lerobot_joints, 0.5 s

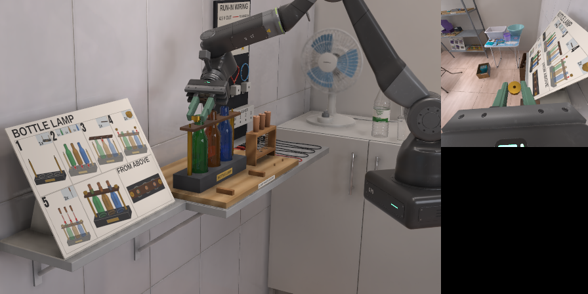R joints 26 45 65 63 73 77, 667 -113 231, 47 72 -51, 83 -56 -2, 27. Torso joints 470. Camera 1042 1489 586, -26 -93 -26, -97 26 2
{"j1.pos": 25.6, "j2.pos": 44.7, "j3.pos": 65.4, "j4.pos": 62.9, "j5.pos": 73.4, "j6.pos": 77.0, "grip.pos": 24, "t1.pos": 470.0}

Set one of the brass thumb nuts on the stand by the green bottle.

{"j1.pos": 26.6, "j2.pos": 50.3, "j3.pos": 53.9, "j4.pos": 54.5, "j5.pos": 83.4, "j6.pos": 77.3, "grip.pos": 0, "t1.pos": 470.0}
